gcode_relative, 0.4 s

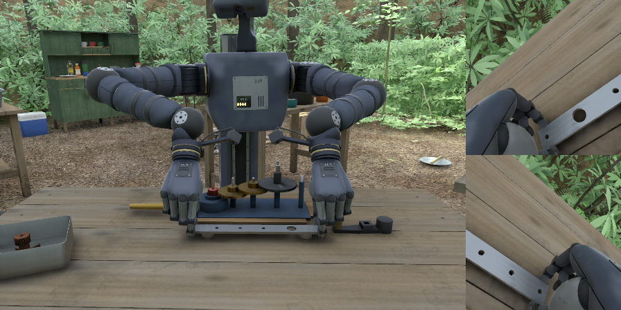R 647 -245 22, 0 0 -100, 98 -21 0, 14, tips 15 26 124, 16 66 125, 6 44 72, -10 41 64, -21 40 57. L 702 11 22, -1 0 -100, -98 22 1, 14, tips 15 -26 124, 16 -66 125, 6 -43 72, -10 -40 63, -21 -39 58. Base. Camera 1305 -274 360, -95 17 -27, 18 98 -1

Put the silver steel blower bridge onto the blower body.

T1 G91 G1 X0.0 Y0.0 Z4.9 A0.0 B0.0 C0.0 S0.1
T1 M100 (thumb) 0.3 3.6 -0.9
T1 M100 (index) 0.6 -1.8 0.1
T1 M100 (middle) 0.1 0.2 -4.2
T1 M100 (ring) 0.1 0.0 -3.7
T1 M100 (little) -0.3 0.2 -3.2
T2 G91 G1 X0.0 Y-0.1 Z4.7 A0.0 B0.0 C0.0 S0.0
T2 M100 (thumb) 0.3 -2.0 -0.9
T2 M100 (index) -0.4 -1.5 0.1
T2 M100 (middle) 0.1 -0.2 -3.9
T2 M100 (ring) 0.1 -0.1 -3.8
T2 M100 (little) -0.3 -0.8 -3.2
